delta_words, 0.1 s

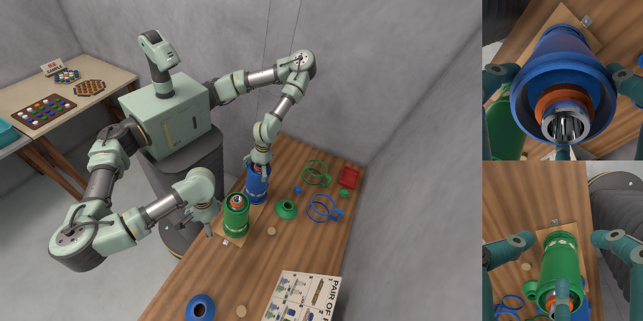R -89 729 313, 0 100 0, -30 0 96, 68, tips 0 -42 147, 36 21 147, -36 21 147. L 116 795 593, 1 100 1, 74 -2 67, 98, tips 0 57 147, 49 -28 147, -49 -28 146. Base. Camera 1025, 3 78 63, 100 -4 0

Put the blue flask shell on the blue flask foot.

R right 0 open 1i500500500m499500500 L right 1 down 2 close 15t500471496i456521488m544521488 B500500500
